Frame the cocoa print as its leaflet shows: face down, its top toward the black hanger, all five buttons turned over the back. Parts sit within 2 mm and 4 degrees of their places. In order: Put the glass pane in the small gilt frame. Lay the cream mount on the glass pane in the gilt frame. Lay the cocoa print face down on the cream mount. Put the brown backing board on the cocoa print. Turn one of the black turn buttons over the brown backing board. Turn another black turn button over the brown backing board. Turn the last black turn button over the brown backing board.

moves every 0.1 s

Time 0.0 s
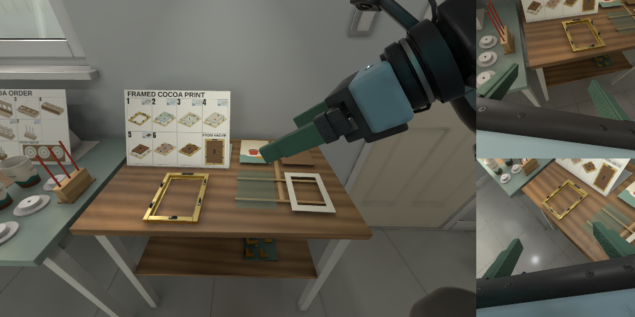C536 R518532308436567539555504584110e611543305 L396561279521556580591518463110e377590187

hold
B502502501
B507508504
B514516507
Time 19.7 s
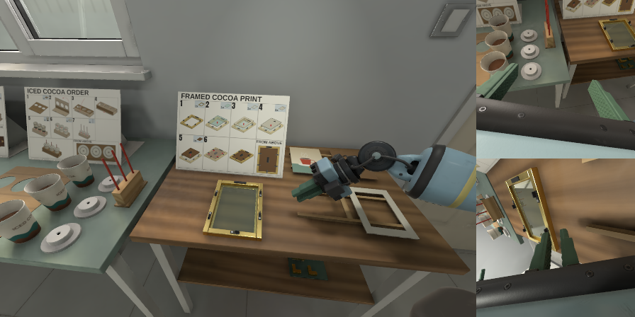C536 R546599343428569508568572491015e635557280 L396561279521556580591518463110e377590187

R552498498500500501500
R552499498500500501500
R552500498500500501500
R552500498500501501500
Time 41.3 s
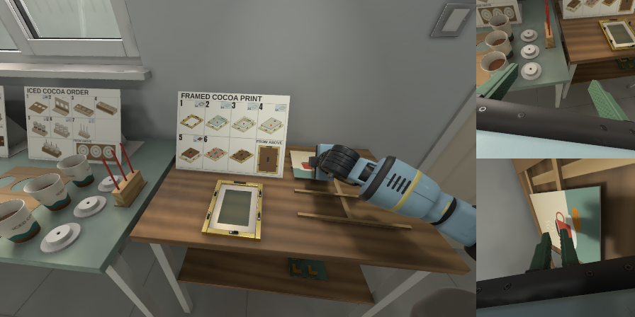C536 R574604390511560579492580440015e620577290 L396560279521556580591518463110e377589187

R503488469504500499500e523486484
R502491475503500500500
R501494483502499500500
R500497492
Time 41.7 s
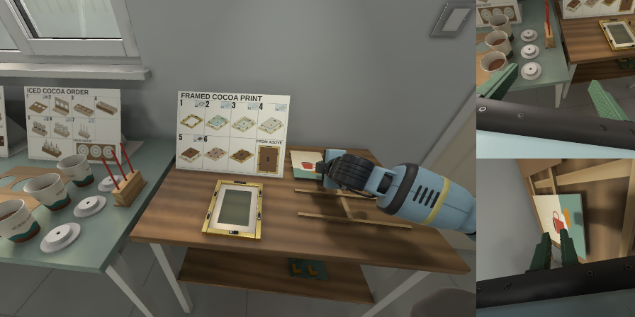C536 R574599378511556582493583444015e628572285 L396560279521556580591518463110e377589187

hold
hold
hold
R500503500e497512498 L500503500e497496493
R499510500e491538494 L500510500e492493482
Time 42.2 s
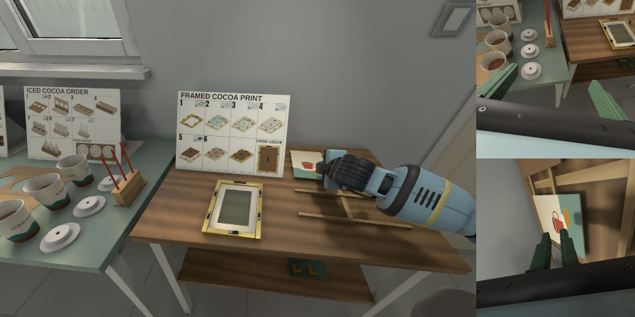C536 R574600378511556582493583444015e628573284 L396560279521556580591518463110e377588186

R499519500e483561491 L500518500e490495478
R501522500e483560491 L500522500e491499480
R502519500e491539496 L500519500e493501484
R501511500e498518500 L500512500e496498488
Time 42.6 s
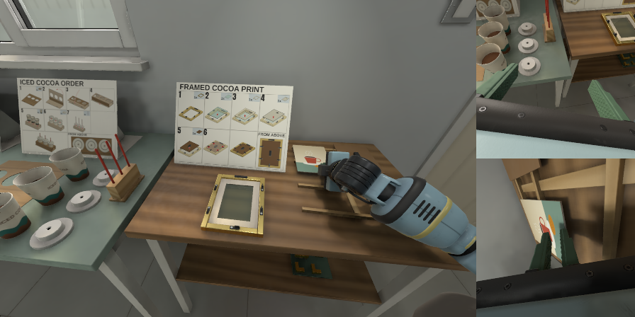C536 R575600376511557582493582444015e623586278 L397560276521557580591518463110e374578175

Re499505501 Le497494492
hold
hold
hold
